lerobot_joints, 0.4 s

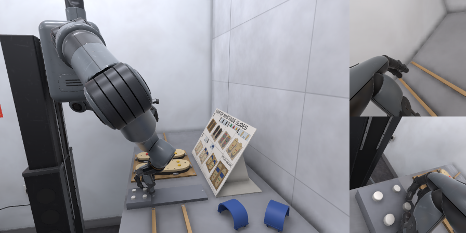R joints 26 67 -85 123 74 -33 -63, 236 -128 25, -1 3 -100, -37 93 3, 12, tips 17 27 107, 26 66 109, 6 44 75, -13 40 67. L joints -28 30 -10 128 -13 -86 79, 359 401 159, -1 0 -100, -47 -88 0, 96, tips 16 13 122, 29 -106 123, 6 -107 125, -13 -40 67. Torso joints 816. Base. Camera 174 -812 479, 26 94 -23, 96 -27 -3
{"right_j1.pos": 25.8, "right_j2.pos": 66.6, "right_j3.pos": -85.2, "right_j4.pos": 123.0, "right_j5.pos": 73.6, "right_j6.pos": -33.1, "right_j7.pos": -62.7, "right_grip.pos": 13, "right_thumb_x.pos": 17.5, "right_thumb_y.pos": 26.5, "right_thumb_z.pos": 107.2, "right_index_x.pos": 25.8, "right_index_y.pos": 66.5, "right_index_z.pos": 108.7, "right_middle_x.pos": 5.6, "right_middle_y.pos": 43.9, "right_middle_z.pos": 75.0, "right_ring_x.pos": -13.1, "right_ring_y.pos": 40.2, "right_ring_z.pos": 66.8, "left_j1.pos": -27.8, "left_j2.pos": 29.8, "left_j3.pos": -9.5, "left_j4.pos": 127.6, "left_j5.pos": -13.0, "left_j6.pos": -86.2, "left_j7.pos": 78.6, "left_grip.pos": 100, "left_thumb_x.pos": 16.4, "left_thumb_y.pos": 13.3, "left_thumb_z.pos": 121.6, "left_index_x.pos": 29.1, "left_index_y.pos": -106.4, "left_index_z.pos": 122.8, "left_middle_x.pos": 5.6, "left_middle_y.pos": -106.9, "left_middle_z.pos": 124.5, "left_ring_x.pos": -13.1, "left_ring_y.pos": -40.4, "left_ring_z.pos": 66.6, "t1.pos": 816.2, "forward.pos": 0.0, "left.pos": 0.0, "turn_left.pos": 0.0}

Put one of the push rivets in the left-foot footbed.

{"right_j1.pos": 25.9, "right_j2.pos": 66.7, "right_j3.pos": -85.1, "right_j4.pos": 123.1, "right_j5.pos": 73.9, "right_j6.pos": -33.0, "right_j7.pos": -62.9, "right_grip.pos": 6, "right_thumb_x.pos": 17.4, "right_thumb_y.pos": 31.3, "right_thumb_z.pos": 107.5, "right_index_x.pos": 25.8, "right_index_y.pos": 62.0, "right_index_z.pos": 108.7, "right_middle_x.pos": 5.6, "right_middle_y.pos": 43.9, "right_middle_z.pos": 75.8, "right_ring_x.pos": -13.1, "right_ring_y.pos": 40.4, "right_ring_z.pos": 67.4, "left_j1.pos": -27.8, "left_j2.pos": 29.8, "left_j3.pos": -9.5, "left_j4.pos": 127.6, "left_j5.pos": -13.0, "left_j6.pos": -86.3, "left_j7.pos": 78.6, "left_grip.pos": 100, "left_thumb_x.pos": 16.5, "left_thumb_y.pos": 13.4, "left_thumb_z.pos": 122.0, "left_index_x.pos": 29.7, "left_index_y.pos": -107.2, "left_index_z.pos": 123.1, "left_middle_x.pos": 5.6, "left_middle_y.pos": -107.1, "left_middle_z.pos": 124.5, "left_ring_x.pos": -13.3, "left_ring_y.pos": -40.4, "left_ring_z.pos": 66.7, "t1.pos": 816.0, "forward.pos": -0.1, "left.pos": -0.1, "turn_left.pos": 0.0}
